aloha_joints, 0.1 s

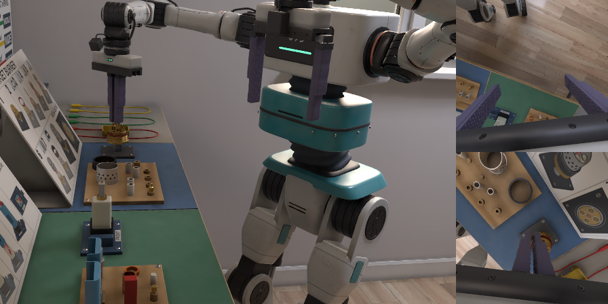R joints 100 65 -97 106 -85 90 26, 438 -331 965, 1 1 -100, 26 -97 -1, 6. L joints 117 45 -92 97 112 -104 55, 439 221 1125, 0 0 -100, 0 100 0, 128. Torso joints 370. Base. Camera 1123 788 1323, -67 -68 -32, -73 68 8
[2.050, 0.784, -1.607, 1.696, 1.954, -1.823, 0.957, 1.00, 1.747, 1.138, -1.694, 1.854, -1.487, 1.576, 0.452, 0.04, 0.370, 0.000, 0.000, 0.000]

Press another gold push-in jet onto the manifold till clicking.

[2.049, 0.784, -1.607, 1.695, 1.953, -1.823, 0.956, 1.00, 1.734, 1.204, -1.695, 1.855, -1.511, 1.580, 0.399, 0.00, 0.370, 0.000, 0.000, 0.000]
